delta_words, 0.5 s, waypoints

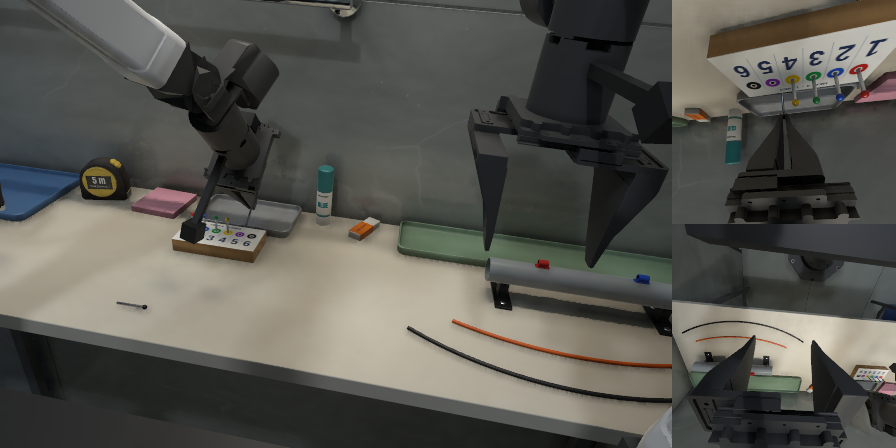R 170 181 313, -2 100 -1, -98 -2 17, 75. L -107 335 648, 18 72 67, -96 -1 27, 4. Camera 382, 3 49 87, 100 -7 0

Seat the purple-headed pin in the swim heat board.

R right 0 tipaway 0 L left 2 down 5 near 3 tipaway 0 close 1
